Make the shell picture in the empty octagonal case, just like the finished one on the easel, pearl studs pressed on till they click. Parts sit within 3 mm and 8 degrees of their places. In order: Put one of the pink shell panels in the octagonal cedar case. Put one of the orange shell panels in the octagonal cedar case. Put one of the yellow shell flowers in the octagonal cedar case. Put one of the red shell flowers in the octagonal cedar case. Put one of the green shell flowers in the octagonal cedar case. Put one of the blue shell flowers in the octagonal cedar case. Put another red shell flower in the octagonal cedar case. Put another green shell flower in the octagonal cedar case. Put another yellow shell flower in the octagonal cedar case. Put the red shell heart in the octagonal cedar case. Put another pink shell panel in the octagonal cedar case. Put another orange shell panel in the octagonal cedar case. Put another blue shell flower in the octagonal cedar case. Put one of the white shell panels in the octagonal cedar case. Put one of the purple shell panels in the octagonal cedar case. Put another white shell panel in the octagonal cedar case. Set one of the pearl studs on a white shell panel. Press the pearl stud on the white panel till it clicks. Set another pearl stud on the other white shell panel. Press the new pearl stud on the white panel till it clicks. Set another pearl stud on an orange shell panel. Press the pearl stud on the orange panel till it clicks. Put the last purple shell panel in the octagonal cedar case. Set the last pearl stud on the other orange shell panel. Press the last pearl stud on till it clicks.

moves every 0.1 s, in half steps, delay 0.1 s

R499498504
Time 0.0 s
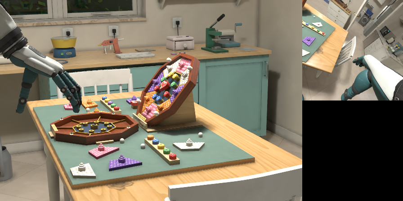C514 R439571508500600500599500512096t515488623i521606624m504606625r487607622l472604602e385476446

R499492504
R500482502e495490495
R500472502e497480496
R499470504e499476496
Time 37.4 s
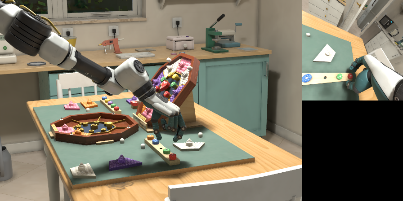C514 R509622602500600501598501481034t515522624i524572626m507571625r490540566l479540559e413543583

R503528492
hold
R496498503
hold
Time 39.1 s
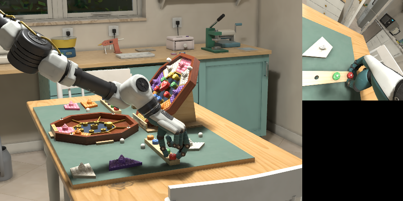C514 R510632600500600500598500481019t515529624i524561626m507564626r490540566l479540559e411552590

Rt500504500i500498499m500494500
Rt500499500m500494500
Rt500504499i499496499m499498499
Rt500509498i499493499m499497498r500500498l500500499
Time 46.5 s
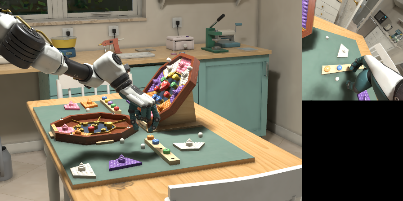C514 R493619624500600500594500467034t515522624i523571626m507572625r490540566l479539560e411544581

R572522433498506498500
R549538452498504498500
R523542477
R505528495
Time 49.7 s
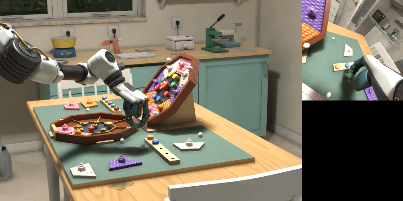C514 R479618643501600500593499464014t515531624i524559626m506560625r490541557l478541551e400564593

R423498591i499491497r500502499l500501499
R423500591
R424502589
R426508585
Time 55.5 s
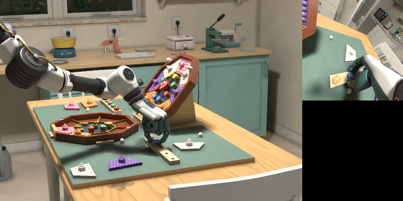C514 R498632635500600500593500464021t515528624i524566625m506563625r490540566l479539560e405565604

Rt500499500i500496500m500500499
Ri500495500m500500499
Ri500495500
Ri500495500
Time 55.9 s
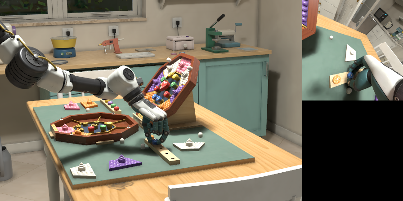C514 R498632635500600500593500464018t515528625i524561625m506561625r490540566l479539560e405565605

R498494500t500505499i499499499m500499500
R498474500t501509498i499498499m500497499r500500497l500500498
R494452499500502500500t501508499i499499499l500500497
R480438499i500497499r500500497
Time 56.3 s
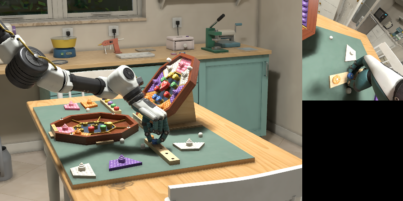C514 R498629635500600500593500464015t515530624i524560625m506561625r490540565l479539559e406563601

R460442499500504500500t501507499i499495499m500496499r500500497l501500497
R434458497500506502500t501508497i499495498r500500497
R412474496500508502500t501510497i499494498m500495498l501501498
R400488495500510502500t501511497r500500497l500501498
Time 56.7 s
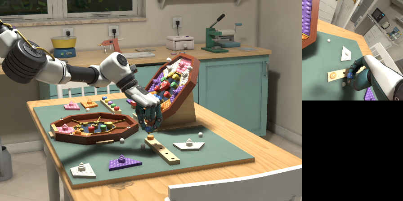C514 R488619635500600500592500461015t515530624i524560625m506560625r490540561l479539555e405556588

R398494494500510500500t501512497i499494498m500495498l500500498
R398496494500510500500r500501497l500500498
R398498496500510502500l500501498
R398500496500510502500
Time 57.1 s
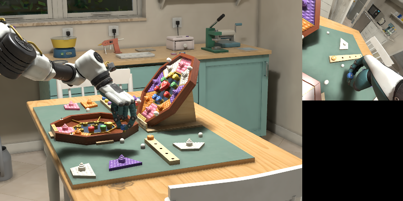C514 R468618633501600500589499455014t515531624i524559625m506560625r490541558l479540553e400552578

R402500497500510502500r499501498
R418498497500508500500
R440498498500506500500l500501499
R468500500t501510497i499495498r500502499
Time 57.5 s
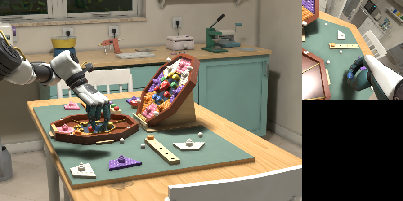C514 R451618632501600500586499450014t515531624i524559625m506560625r490542557l479541552e392555574

R490498503500502502500t500508498i499496499m500496498
R499498504
hold
hold
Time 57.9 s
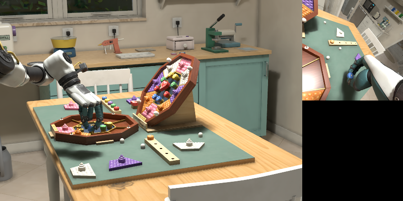C514 R447618632500600500585500448014t515530624i524560625m506560625r490543556l478542551e389557574

hold
hold
R497498504
hold
R499500504
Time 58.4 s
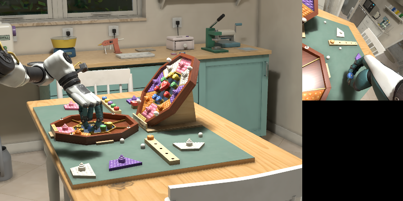C514 R447618632500600500585500448014t515530624i524560625m506560625r490543556l478542551e389557574

hold
R499498504
hold
B503501502
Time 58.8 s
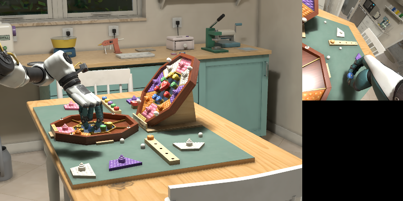C514 R447619632500600500585500448014t515530624i524560625m506560625r490543556l478542551e389558574

B511503508
B521507516
B531512524
B540515530
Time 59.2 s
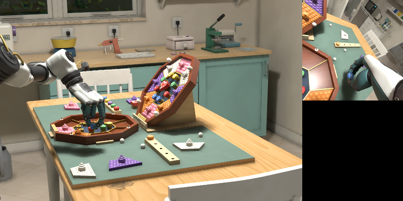C514 R449619646500600501588500452014t515530624i524560625m506560625r490543556l478542551e394559587

B544516532
B545516533
B541515531
B535513527
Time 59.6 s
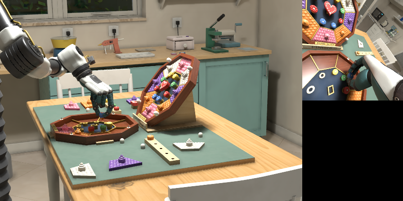C514 R453619681500600500592500461014t515530624i524560625m506560625r490543556l478542551e403558614

B527510521
B515506512
hold
hold
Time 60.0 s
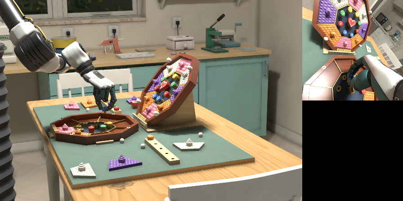C514 R452619695500600499594500465014t515530624i524560625m506560625r490543556l478542551e407557626

hold
hold
hold
hold
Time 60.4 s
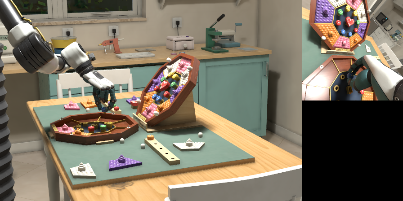C514 R452619693500600500594500465014t515530624i524560625m506560625r490543556l478542551e406558626

hold
hold
hold
R475498493
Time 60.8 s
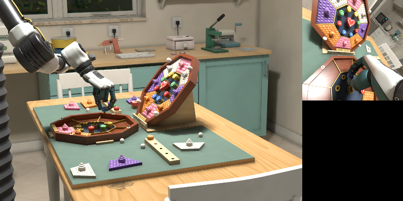C514 R452619694500600500594500465014t515530624i524560625m506560625r490543556l478542551e406558626

R446498485t502508498
R415500474
R399506468
R409522472500502500500
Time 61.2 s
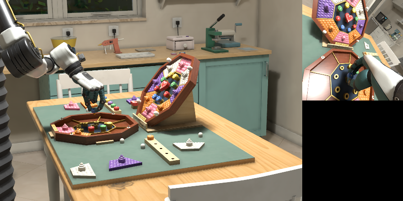C514 R441619690500600500594500465015t516530624i524560625m506560625r490543556l478542551e398561622

R434538479t501510497i499495498m499495498
R465538491t500508498i500496499m499496499
R488526498
R499510504
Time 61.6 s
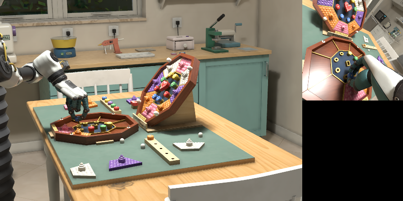C514 R429626686500600500593500464014t515531624i524560625m506560625r490543556l478542551e376568621

Rm500496498
hold
hold
R498498502
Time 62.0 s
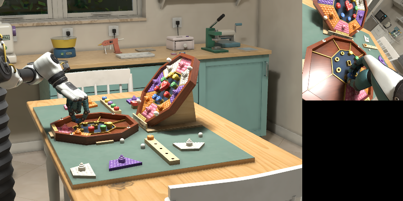C514 R429627686500600500593500464014t515530624i524560626m506560625r490543556l478542551e375568621

R500498502
hold
R502500502
R502504502
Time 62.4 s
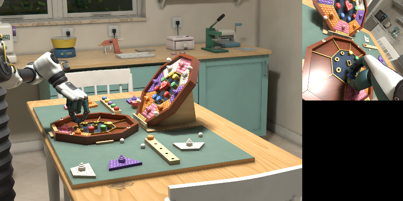C514 R429627686500600500593500464014t515530624i524560626m506560625r490543556l478542551e375568621

R500508502
R498508502
R498510502
R499510504
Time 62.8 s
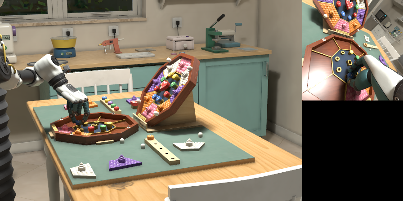C514 R429629686500600500593500464014t515530624i524560626m506560625r490543556l478542551e374569621

R499508504
R498502502
hold
hold
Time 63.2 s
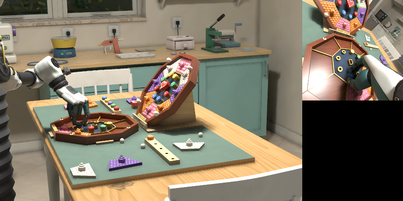C514 R429630686500600500593500464014t515530624i524560626m506560625r490543556l478542551e373569622

hold
R500498502t500504499i499498499m500498499
R500496502t499500500i500499500m500499500
Rt500498500i500502500m500502500
R498492502t500496500i500505500m500505500
R497474504t500491500i500513500m500511500r500499502l500499501
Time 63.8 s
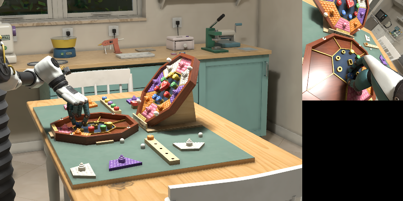C514 R429630686500600500593500464017t515528624i524561626m506561625r490543556l478542551e374569622

R501454508t500492500r500496504l501497503
R511444526500498500500t500496500i500507500r500499505l501498505
R524450550500496500500r500499503l500499503
R538466580498494500500i499499500r500501505l500500502
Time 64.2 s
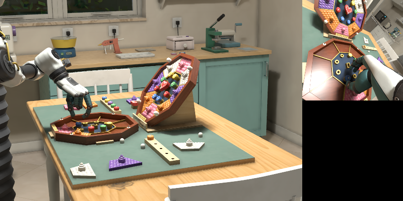C514 R431621690500600500594500465035t515521624i524572626m506571625r490541561l479539555e380569623

R545482599498492500500m501500500l500500502
R548494605500490500500
R550496608500490500500r500500502
R550498606500492498500l501500502
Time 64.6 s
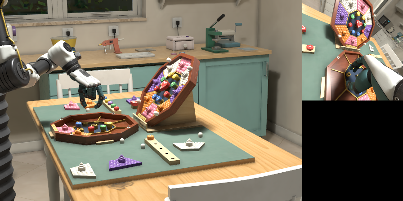C514 R442619711500600500596500471034t515522624i523571626m507571625r490541564l478539557e384579645

R550498606500492498500r500499501
R551498604500492500500r500499501
R551498604500490500500l500500501
R549510601500492498500l500500501
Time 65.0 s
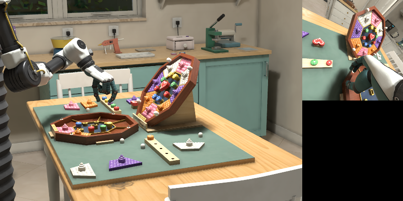C514 R453619732500600499597500477034t515522624i523571626m507571625r490540566l479539559e388582669

R544524595502492498500
R529536566
R516540534
R505530511500498498500
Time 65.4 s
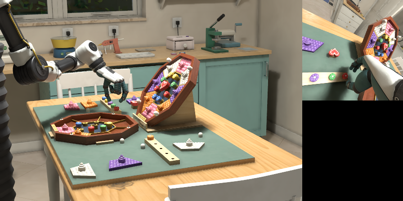C514 R459625746500600500598500480034t515522624i523571626m507571625r490540566l479539559e390581683

hold
hold
hold
hold
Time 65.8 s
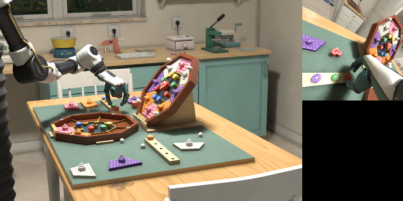C514 R460627747500600500598499481034t515522624i523571626m507571625r490540566l479539559e389581685

hold
hold
hold
R498496498
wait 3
R498508502t500505500i500494500m500496501
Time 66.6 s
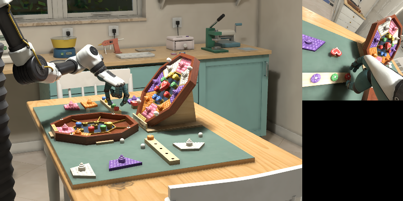C514 R460627746500600500598499481034t515522624i523571626m507571625r490540566l479539559e389581684

R496518501
R496520499t500505500i500494500m500495500
R498512500502500500500t500504500i500494500m500494500
Rt500504500i500494500m500494500
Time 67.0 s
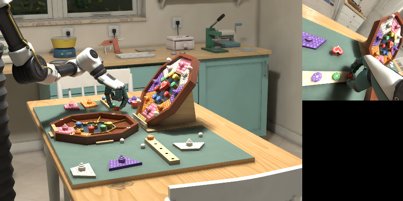C514 R460631746500600500598500481024t515527624i523565626m507567626r490540566l479539559e389581685

R498500500t500504500i500494500m500495500
Rt500504500i500494500m500494500
Rt500499500i500498500m500494500
Rt500503499i500497499m500498499
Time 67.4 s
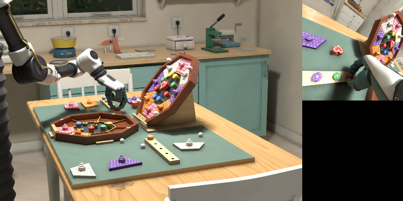C514 R460632746500600500598500481016t515529625i524560626m507561626r490540566l479539559e389581685

Rt501509498i499495498m499497498r500500498l500500499
Rt501514496i499493497m499495496r500500497l501500497
R498494500t501510498i499495498m499496498
R498474500m500496498r500500497
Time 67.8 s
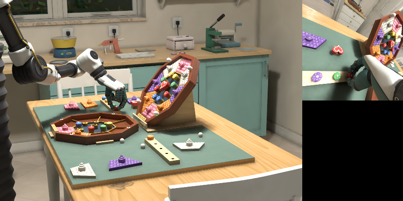C514 R460632747500600500598500481014t515531624i524559626m506560625r490540563l479539557e389581685

R497450496r500500497l501500498
R489438480t501509497l500500498
R479440459r500500497l500500498
R465458433t501510497l500500498
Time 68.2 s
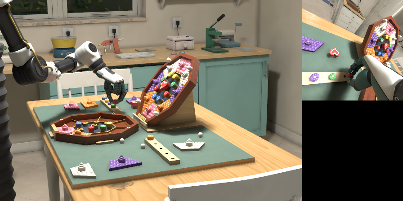C514 R458621743500600501598500481014t515530624i524559626m506560625r490540560l479539555e389581679

R453474411t501511497i499494498m500495498r500501497l500501498
R447490400t501512497i498493498l500501498
R447494400
R447498400r499501498l500501499
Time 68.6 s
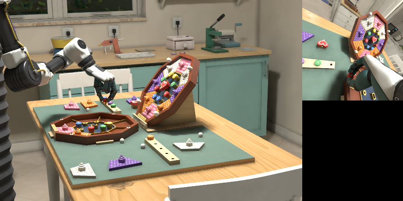C514 R449618726501600501598500481014t515531624i524559626m506560625r490541558l479540553e387582663

R447498400l500501499
R448502402
R450508407
R458524424r500502499l500501499
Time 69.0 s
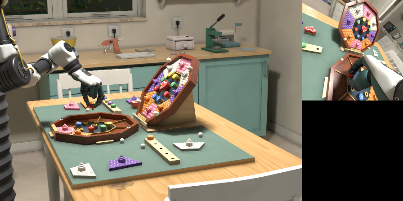C514 R438619703501600501598500481014t515531624i523559626m506560625r490541556l478541551e383574632

R469538445
R483536474
R493524493
R500510502
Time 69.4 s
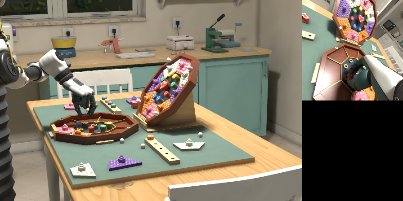C514 R433626695500600501598500481014t515531624i523559626m506560625r490543556l478542551e378571625

hold
hold
R498498502
hold
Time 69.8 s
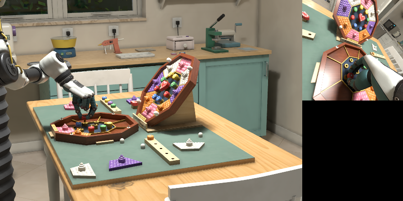C514 R434627695500600501598500481014t515531624i523559626m506560625r490543556l478542551e378571625

hold
R501498504
R501500506
R499506504
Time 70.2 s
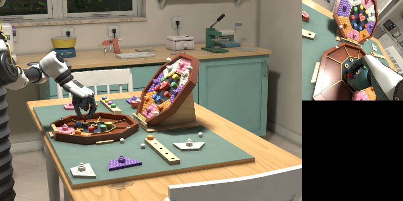C514 R434627696500600501598500481014t515531624i523559626m506560625r490543556l478542551e378571626

R497510504
R498510502
R500510502
R500508502
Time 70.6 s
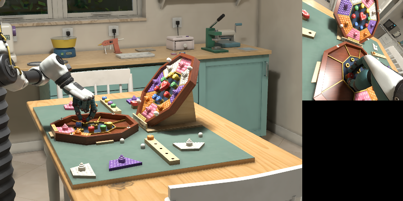C514 R434629696500600500598500481014t515531624i523559626m506560625r490543556l478542551e377572626

hold
hold
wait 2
R499498504
hold
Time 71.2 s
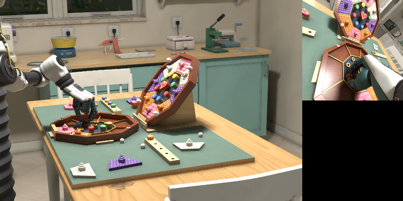C514 R434630696500600501598500481014t515531624i523559626m506560625r490543556l478542551e377572627

R499500504
hold
hold
R497496504t500509497i499495498m500496498
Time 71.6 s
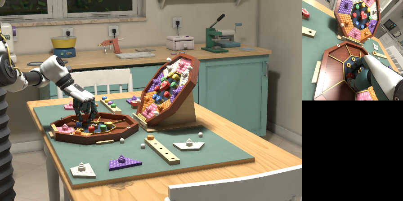C514 R434630696500600501598500481014t515531624i523559626m506560625r490543556l478542551e377572627

Rt500503499i500498499m500499499
R500496502t500499500i500501500m500501500
R500492502t500497500i500503500m500503500
R498474502t500495500i500505500m500505500
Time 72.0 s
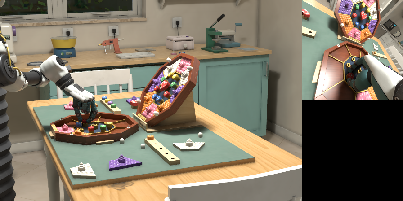C514 R434630696500600501598500481016t515530624i524559626m506561625r490543556l478542551e377572627

R499454506t500490500i500514500m500511500r500498504l501498503
R506444527t500494500i500511500m500509500l500499503
R517450553i500507500m500505500r500498507l501498506
R526466580m500501500r500500504l500499503
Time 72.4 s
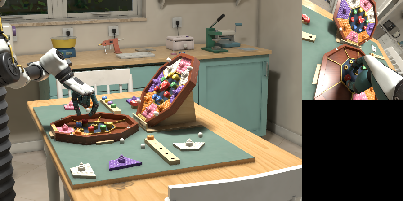C514 R435621699500600501598500481035t514521624i524572626m506571625r490541559l478541553e381573630

R531484599t501501500i500499500r500500503l501498503
R536494610r500500502l501499503
R536498610498500500500r500500502
R536496608r500500502
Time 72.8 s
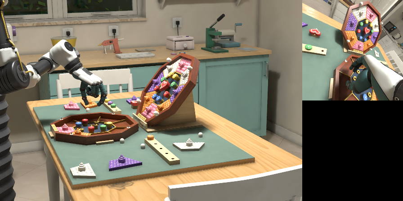C514 R442619719500600500598500481034t515522624i524571626m506572625r490541563l479539558e382582655

R536496608r500500502l500500501
R534498607
R534500605r500499501
R533510603
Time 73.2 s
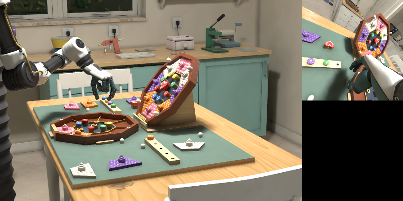C514 R449619738500600499598500481034t515522624i524571626m506572625r490541565l479539559e384584675

R532524595
R519536567
R509540536
R503528510
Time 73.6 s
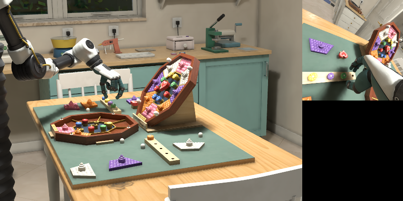C514 R455625758500600499598500481034t515522624i524571626m506572625r490540566l479539559e386579696

hold
R498498498
hold
hold
